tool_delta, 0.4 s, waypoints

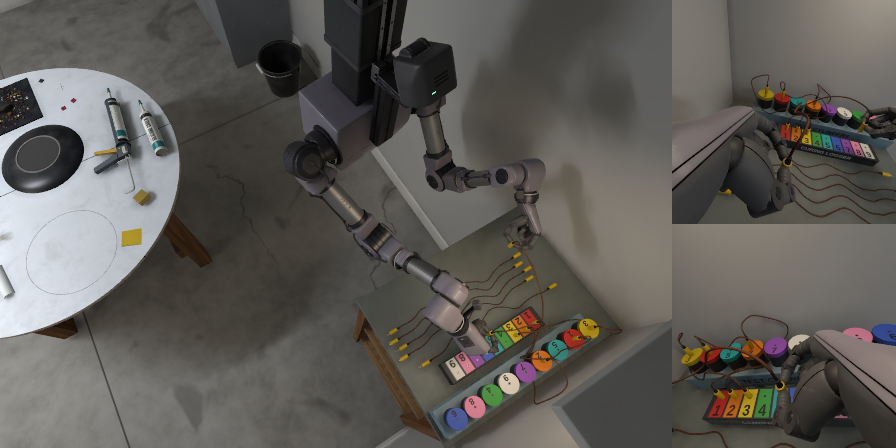R 433 1204 159, 65 69 32, 32 13 -94, 0, tips 15 36 109, 22 56 110, 5 45 63, -12 43 56, -28 40 51. L 519 1161 412, -50 70 -50, -78 -12 61, 0, tips 15 -36 109, 22 -57 110, 5 -45 63, -12 -43 56, -28 -40 51. Base. Camera 1367, -1 92 38, 100 1 0

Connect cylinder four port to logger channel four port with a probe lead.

R492545576494501505501t503517491i499486490m500500500r500499500l500500500 L500500500500500500500t502492496i499508496m500500500r500500500l500501500 B500500500
